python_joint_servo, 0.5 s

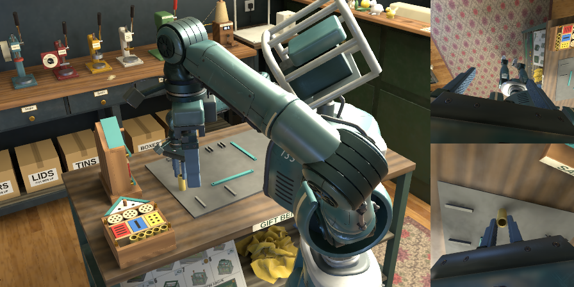R joints 43 84 -59 99 -96 75 -39, 380 -478 72, 1 2 -100, 80 -61 0, 22. L joints 163 41 -119 92 -38 112 -133, 327 228 535, 0 0 -100, 0 -100 0, 110. Torso joints 489. Base. Camera 319 911 935, -4 -88 -48, -100 8 -5
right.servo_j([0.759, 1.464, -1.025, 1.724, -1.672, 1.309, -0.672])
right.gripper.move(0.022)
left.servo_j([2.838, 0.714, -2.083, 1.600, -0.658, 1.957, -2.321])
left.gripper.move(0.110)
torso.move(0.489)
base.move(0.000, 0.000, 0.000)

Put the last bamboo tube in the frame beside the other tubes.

right.servo_j([0.826, 1.489, -0.961, 1.772, -1.635, 1.436, -0.652])
right.gripper.move(0.000)
